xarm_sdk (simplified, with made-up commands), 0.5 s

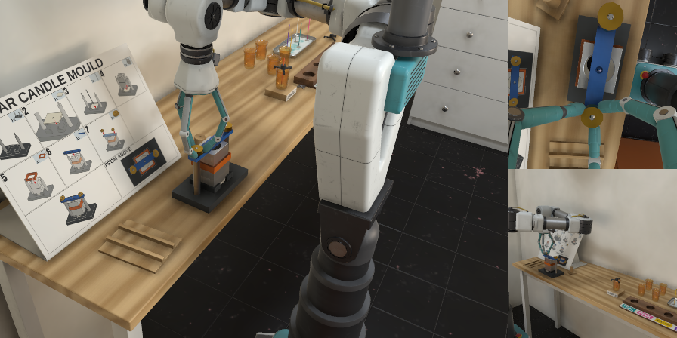R 359 -29 136, 0 0 -100, -94 35 0, 21, tips 0 -17 198, 15 5 198, -14 11 198. Base. Camera -131 678 718, 36 -72 -59, -87 -49 6
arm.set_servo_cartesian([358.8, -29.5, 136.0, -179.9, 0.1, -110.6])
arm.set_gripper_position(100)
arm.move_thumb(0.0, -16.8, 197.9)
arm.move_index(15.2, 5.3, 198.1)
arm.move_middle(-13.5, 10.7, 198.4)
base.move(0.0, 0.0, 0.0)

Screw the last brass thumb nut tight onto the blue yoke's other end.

arm.set_servo_cartesian([358.8, -28.8, 138.0, -179.9, 0.1, -115.6])
arm.set_gripper_position(32)
arm.move_thumb(0.0, -13.7, 197.9)
arm.move_index(9.3, 5.6, 197.0)
arm.move_middle(-10.5, 5.0, 197.4)
